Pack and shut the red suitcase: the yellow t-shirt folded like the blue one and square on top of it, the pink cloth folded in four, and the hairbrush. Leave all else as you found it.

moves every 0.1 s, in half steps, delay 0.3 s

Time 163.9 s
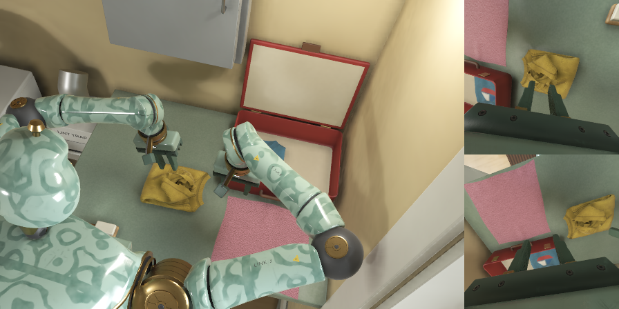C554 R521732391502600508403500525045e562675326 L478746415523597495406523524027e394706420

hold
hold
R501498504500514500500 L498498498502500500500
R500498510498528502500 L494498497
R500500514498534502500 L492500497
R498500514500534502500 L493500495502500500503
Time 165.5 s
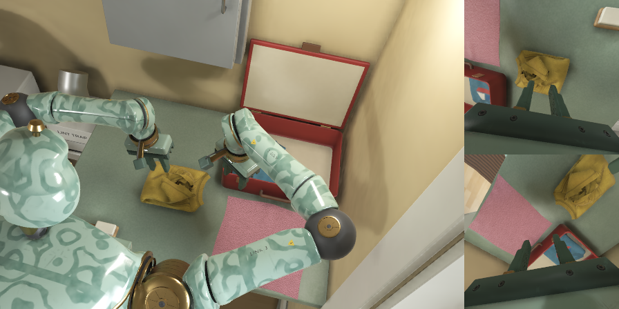C554 R520732398503600504435499576045e559673335 L472746413521598499405521524030e389704421

R494500513500532502500 L487502492504500499500
R492498513500532502500 L485502491504498499500
R492498513500534502500 L487500492504498499500
R491500515498534502500 L487502492504498501503
R491500515498534502500 L487502492504500501500
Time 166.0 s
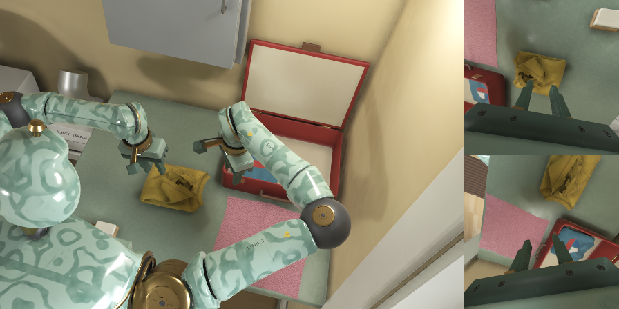C554 R519733402502600502461499592042e557672339 L469747411523597502406521525033e386704422

R491498515500534502500 L487502492504500499500
R492498513500534502500 L487502492504498499500
R490498512500532502500 L487504492504498499500
R489500514500534500500 L487504492506500499500
R489500514498536498500 L489504492506500499503
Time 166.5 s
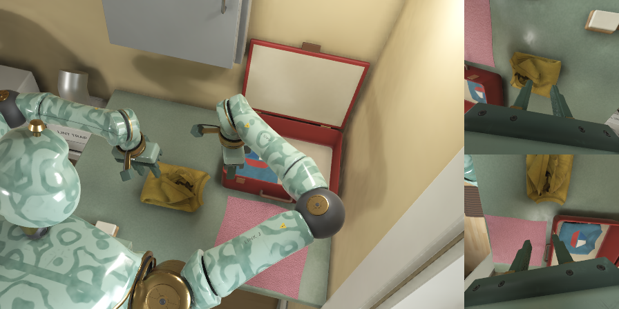C554 R517732406501600500492500600042e555672344 L466747409523597507405521525036e383704422

R489500514498536498500 L489502494504498499500
R489500514498534498500 L491502494504498499500
R487502516498536498500 L493504495506500499500
R487502516498536498500 L493504495506500499503e496508499
R485502518498536498500 L494504497506498499500
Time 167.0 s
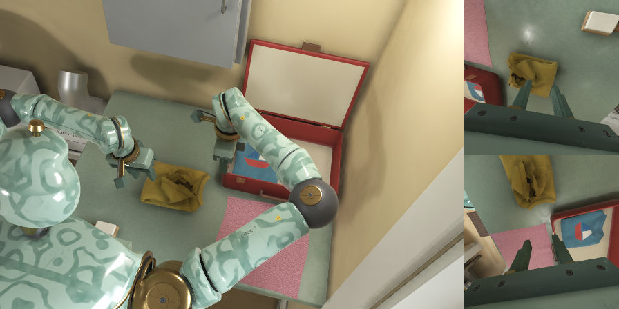C554 R514733410501600499524501597042e552672349 L463748407524596511405521524039e381703423

R483502517498534498500 L496504497504498499500
R483504517498534498500 L496506497
R483504517498536498500 L496506497
R483504517497536495500 L496506497
R481504517497536495500 L498506498
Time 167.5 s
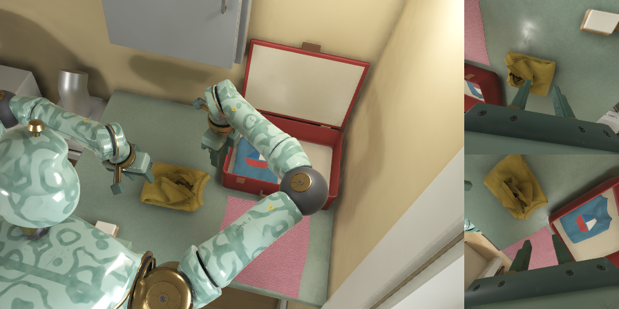C554 R510733414503600496554502584042e548672356 L461750407525595517405521525042e380704423

R479504517498536498500 L498506498
R479506517498536498500 L498508498
R479506517498534498500 L498508498
R477506516498534498500 L498508498
R477506514498536498500 L499508496
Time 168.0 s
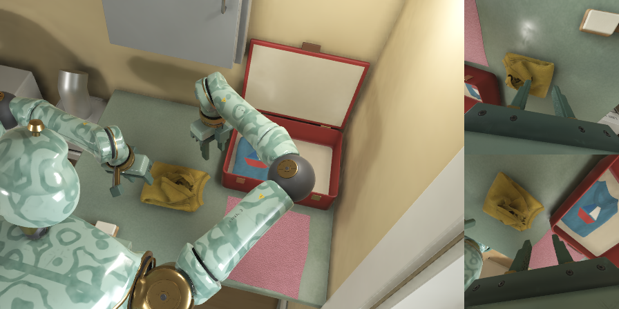C554 R505735419503600492579502561042e543673363 L460751406525595517405521525042e379706423

R475508514498536498500 L499510496
R473508514498534498500 L498510498
R474508512499534496500 L498510500
R474508512499534496500 L498510498
R472508511497530495500 L498510498
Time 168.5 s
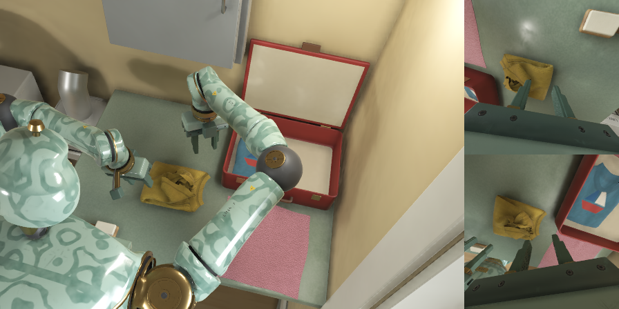C554 R499737424502599488595502533042e538675369 L460754406525595517405521525042e379707423

R468512511495524493500 L498510498
R463514512496520489500 L498510500
R459518513496518489500 L498510498
R457520513496516489500 L498510498
R455524512495516491500 L500508498
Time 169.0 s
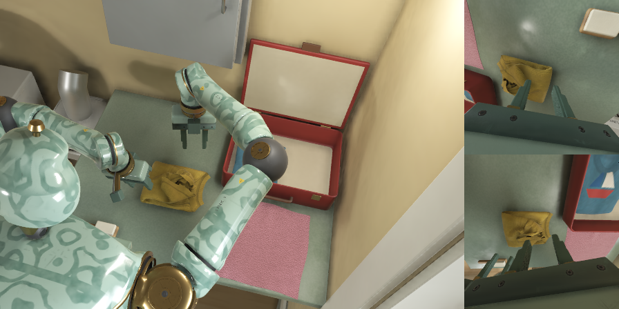C554 R492740427503599484600498505042e531677376 L460757406525595517405521525042e379710422

R455524512497518491500 L500508500
R457526513496518489500 L500508500
R459526511496518489500 L500508498
R462528509496518489500 L498508498
R466528508497516491500 L500506498
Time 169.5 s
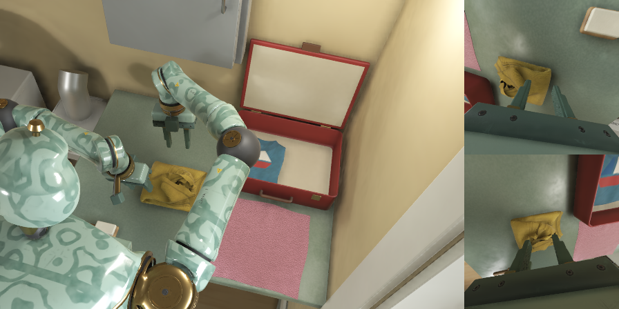C554 R480746431509597479599488488042e518680384 L460760406525595517405521525042e378712422

R470530507499510496500 L500506498
R475530506 L500506500
R477532504 L500506500
R477534504 L498504498
R481536503 L498504498
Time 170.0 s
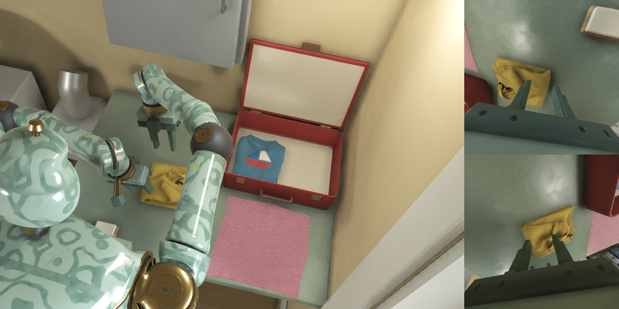C554 R471753433514595473595479475042e504686390 L460762405525595517405521525042e378713422

R484534501
R492522501 L500502500
R496506499
R500498498500500498500
R500498498
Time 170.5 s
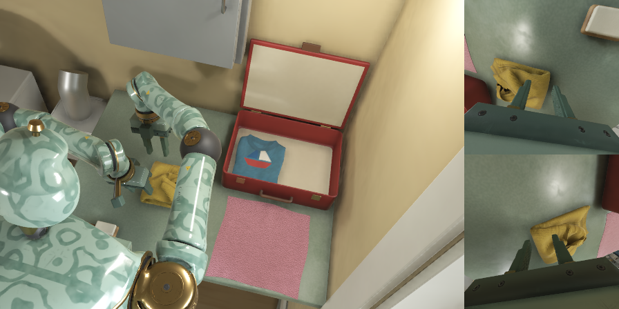C554 R465763435514595473595479475042e499693391 L460763405525595517405521525042e378714422

hold
hold
R498502498 L500502500
R496508497 L502508500500500500497
R497514495 L502514502
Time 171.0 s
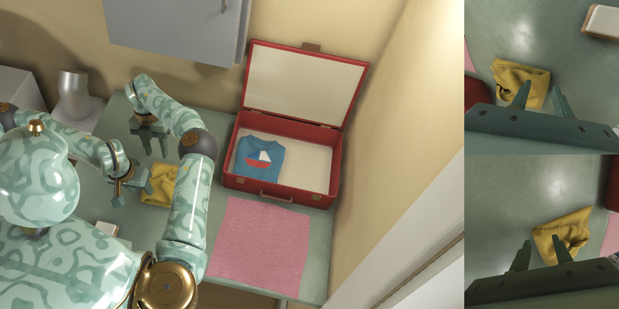C554 R465764435514595473594479475042e498693392 L460764405525595517405521525042e378714422

R497516495500500500497 L502516502
R497518495 L502518502
R496522497 L502522500
R500524498 L502524498e501526494
R500522498 L504522499502500498497
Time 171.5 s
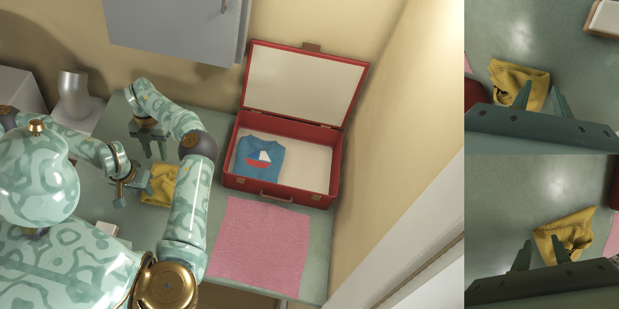C554 R464767434514595473594479475039e498695392 L460767406525595517405521525039e378716421

R502520498 L502520498
R502518498500500500497 L502518498500500500500
R502516498 L500516498
R500510498 L502510500
R500504498 L500504500
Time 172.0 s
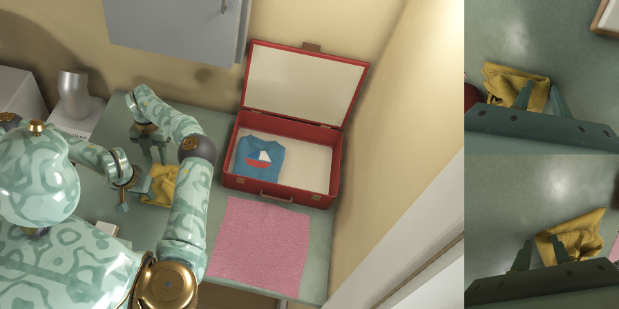C554 R464773434514595473594479475037e498699392 L461773406526595517406521525036e378722420

hold
R500500500
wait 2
R502500498500500500496 L502502498500500500495
R502502498500500500491 L504504499500500500491
R505502497 L505502497
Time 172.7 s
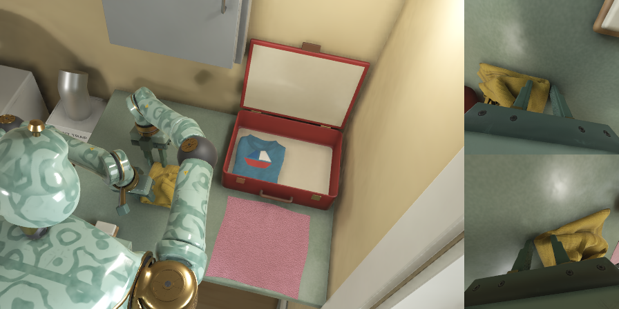C554 R465775434514595473594479475036e497700392 L461775406526595517405521525036e378723419

R505500497502500500496 L503500496500500500495
R504498499 L502500498
R504500499500500500495 L504500499500500500496
R504500499 L504500499
R505500497500500500496 L504500499500500500495
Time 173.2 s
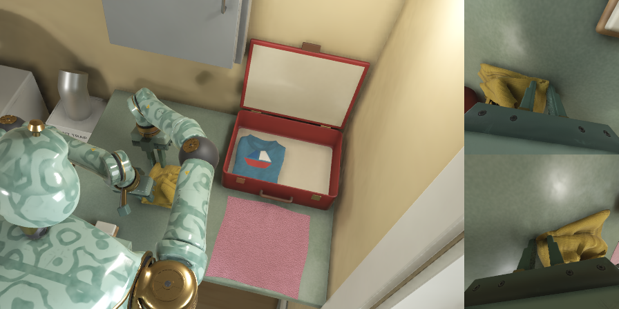C554 R465776433514595473594479475023e499700392 L462775406526595517405521525022e379724419

L505500497
R504498499500500500496 L505500497500500500495
R504500499 L504500499
R504500499500500500497 L504502499
hold
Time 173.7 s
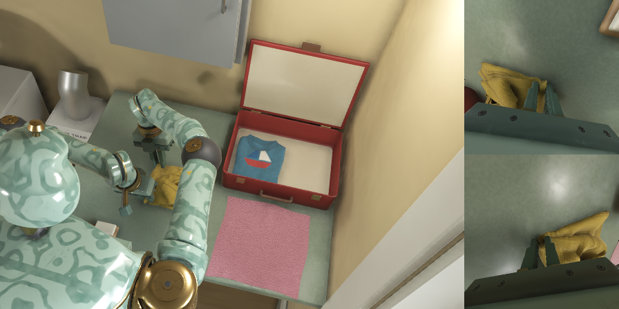C554 R466776433514595473594479475014e500700392 L463775406526595517405521525015e380724419

R502500498500500500503
R500500498500500500497 L500502498500500500497
R500500500500500500497
hold
hold
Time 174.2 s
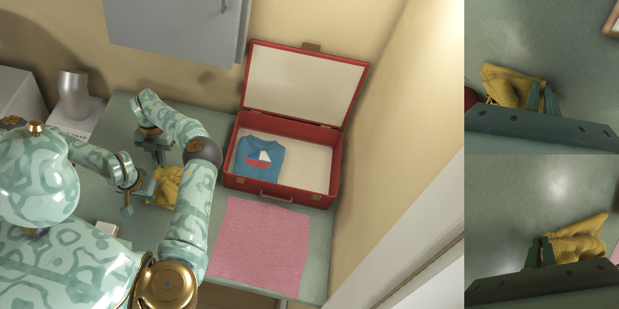C554 R467776433514595473594479475009e501700392 L463775406526595517405521525010e381724419

hold
R500500498500500500490
hold
hold
hold
hold
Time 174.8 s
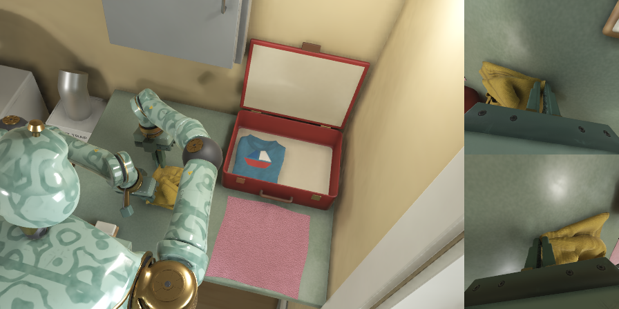C554 R467776433514595473595479475005e500700392 L463775405526595517405521525008e381724419

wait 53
R502496498500498500500 L502498498
R504490499502498502500 L504492499500498502500
R506486499502498502500 L505486497
R507482497500498502500 L505482497501496504500
R507478495500496502500 L507480495
R509476495501496504500 L507478495501496504500
R511474496501496504500 L509474495501496504500
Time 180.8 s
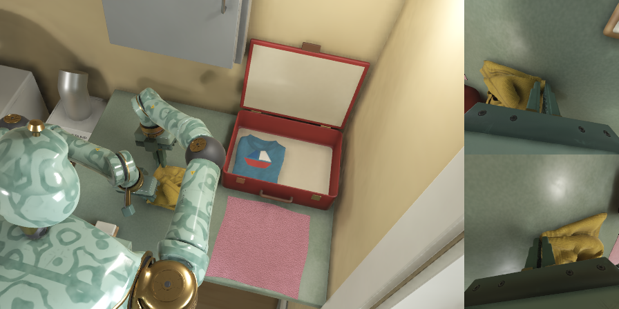C554 R468774433513596474595480476005e502699391 L464774405525595517405520524008e382722419

R513472496499496504500 L509470495501494504500
R511468496499494504500 L509468495499494504500
R513466496501494504500 L509466494499496504500
R513464494501498504500 L511464494501498504500
R516464493501500506500 L513464494503500507500
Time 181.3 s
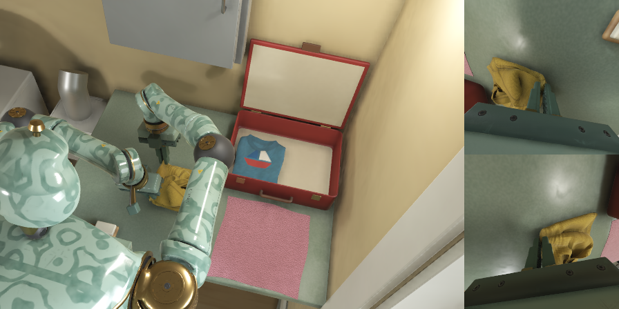C554 R471768432511596475596483479005e507694390 L466767404520596519403516520008e388715420

R516464493501502506500 L514462492501502506500
R518462493501504506500 L514460492501504506500e527468495
R516460493501504508500 L514460492503504509500e528468493
R516458491501504508500 L514460492503504509500
R518458489501504506500 L514458492501504506500
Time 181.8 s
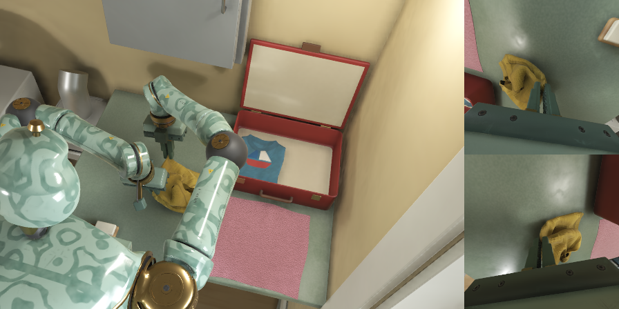C554 R475759431507597476597488481005e514689387 L469758403516597520402512519008e394706420

R516460491501504506500 L514460492501504506500
R514458492503504509500 L512460492501504506500
R514460490501504508500 L510458492503504507500
R514460490501504506500 L507458493501504506500
R512460492501504504500 L505460495501506504500
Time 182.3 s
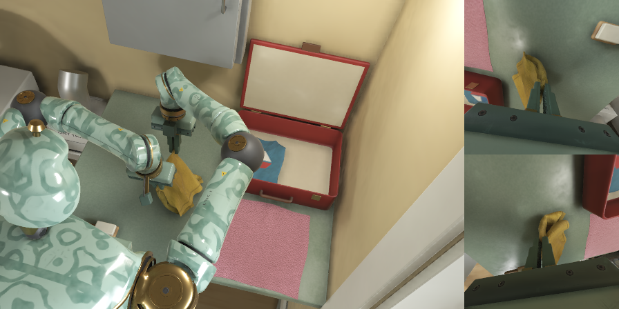C554 R479748429500597477597495477005e522683383 L473747401510597521403505522007e401696417

R509462494500506502500 L503464496502506502500
R507462495500506500500 L503464494500506502500e505482495
R507464495500506500500 L503466494500506500500
R507468495500506500500 L503468496500506500500
R505470493500506500500 L501470496
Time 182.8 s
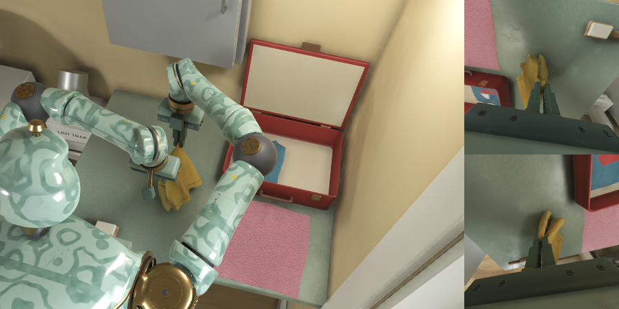C554 R483738427494597478596500473005e527678379 L475737400507597522404500527007e404687415

R503472494500504500500 L501472496500504500500
R503476494500504500500 L501474496
R505480497 L498480498500504500500
R505482497500502500500 L500482498
R502486498500502500500 L500486498500502500500
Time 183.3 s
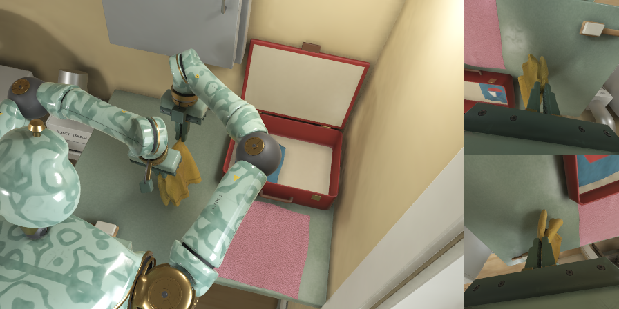C554 R484729425493597479595500469005e528674376 L476729399507597522405500531007e405682414

R500490498
L498496498
hold
hold
hold
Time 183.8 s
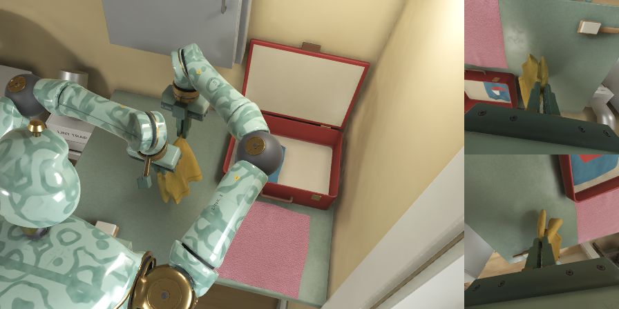C554 R485725425493597479594500467005e529672375 L476725398508597521406500533007e405680413

hold
hold
hold
hold
hold
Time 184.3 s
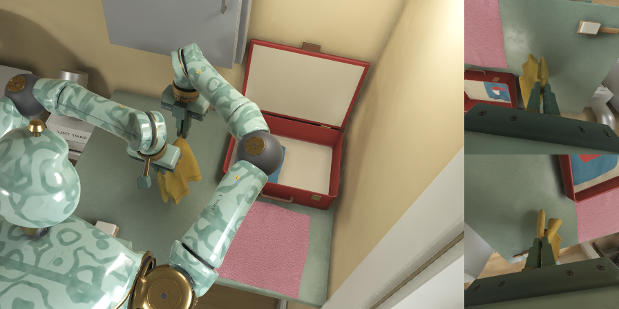C554 R485725425493597479594500467005e528671375 L476725398508597521406500533007e404679413

hold
hold
hold
hold
hold
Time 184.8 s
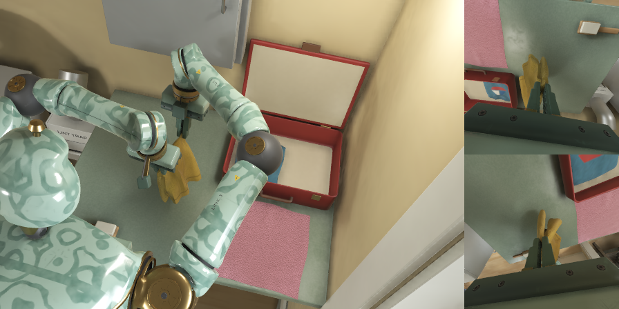C554 R485725425493597479594500467005e529672375 L476725398508597521406500533007e404679413

hold
hold
hold
hold
hold
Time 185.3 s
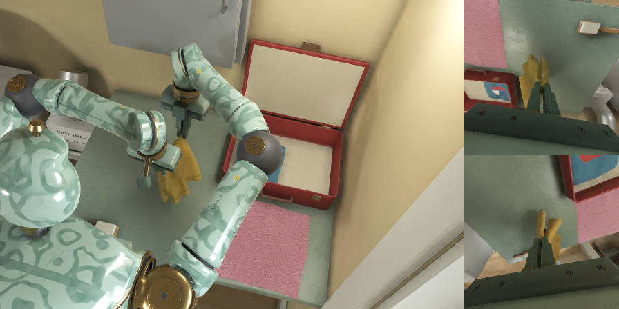C554 R485725425493597479594500467005e529672375 L476725398508597521406500533007e404679413

R500496500500504502500 L498496502500504500500
R502494500502508502500 L497494504502506502500
R504492501502510502500 L495492503502508502500
R504490501502510502500 L495490503502512502500
R504488503501512504500 L493488507502514502500
R504486503501514504500 L492488509501514504500e495504503
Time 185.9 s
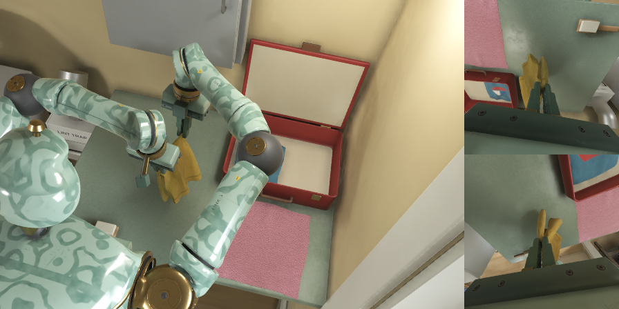C554 R485725425492597479593500464005e529672375 L475724399508597521406500535007e404679413

R506486501503518505500 L492486509501516504500e495504503
R508484501503518505500 L492484509503518505500e495504503
R506484501503520505500 L490484510503518505500e493500503
R506482501503520505500 L490484512503520505500
R508482501501520504500 L489482514503522505500
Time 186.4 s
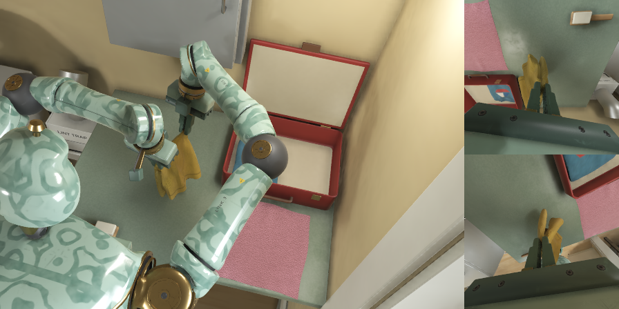C554 R487722426486597482588504453005e532672373 L474721401508597522412497547007e403680414

R508482501501522504500 L490482512503522505500
R508482501503522505500 L489482514503520505500
R506482499503522505500 L491480515503520507500
R506482499503522505500 L491480515503522507500
R506482499503520507500 L492482513503522505500
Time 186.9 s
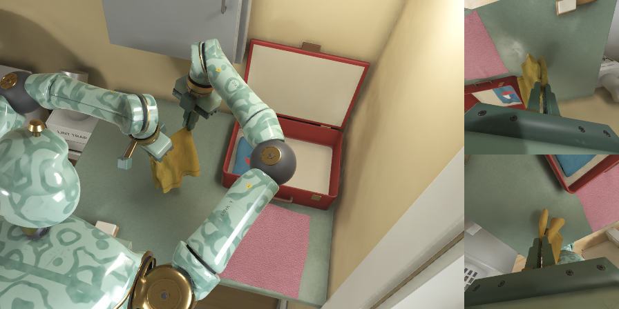C554 R489718426480597487578508438005e535672370 L471717404508597523422492562007e400680415

R506482499503520507500 L492484513503520505500
R504484499501520504500 L494484513501518504500
R504484499502518502500 L494486513501516504500e495506503
R502486498502514502500 L494488511502514502500e495506503
R502488500501512504500 L494488509504514503500e500506502
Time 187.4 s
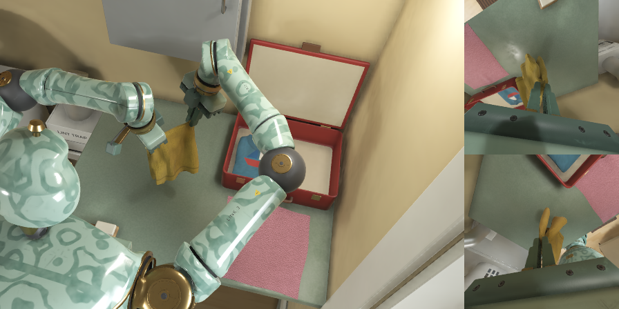C554 R491713427473596495564514424004e540672366 L469713408508597524436486576007e398679415

R502490498501512504500 L497488508504512503500e500500500
R502492498502510502500 L497492506502510502500e496492499
R502494498502508500500 L497492504502506502500
R500496500
L500498500500502500500
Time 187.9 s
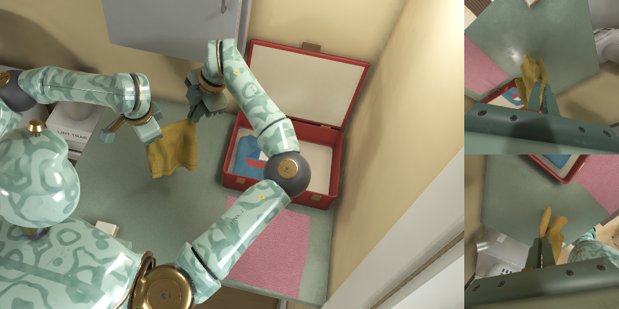C554 R492710427470595499553516417004e542672364 L468709412508597525447483583007e397680416

hold
hold
R498498498
hold
hold
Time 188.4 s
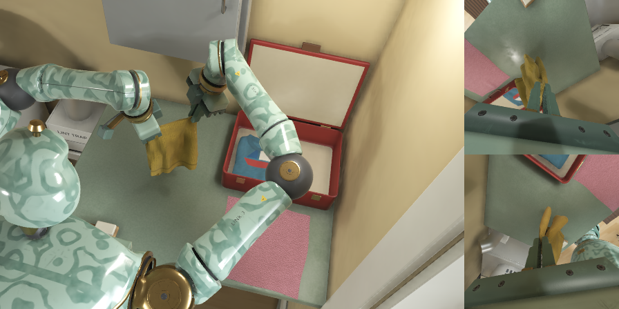C554 R492709427470595501550517415004e543672363 L468709412508597525450482585007e397679416

hold
hold
hold
B501500494
B505499479
B509497461
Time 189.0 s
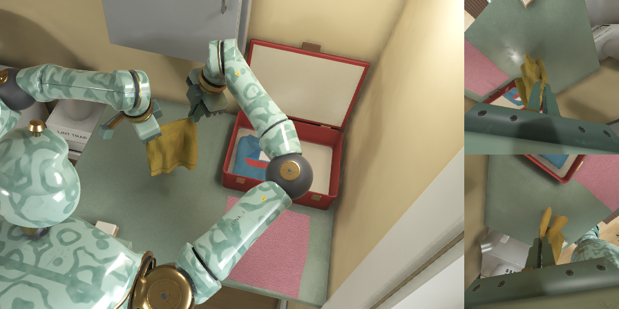C554 R492709427470595501550517415004e543672363 L468709412508597525450483585007e397679416

B512496446
R504500499502502502500 B514495438
R500498498 B514495437
R498498498500500500500 B513496442
B510497454
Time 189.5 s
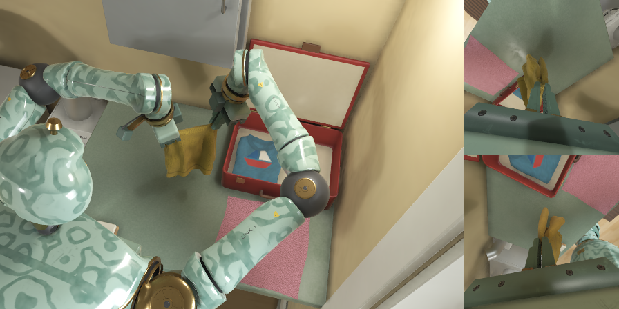C554 R508709421470595505539517410004e549672354 L483709410511597523461483590007e410679421

L496498499 B507498471
hold
hold
hold
hold
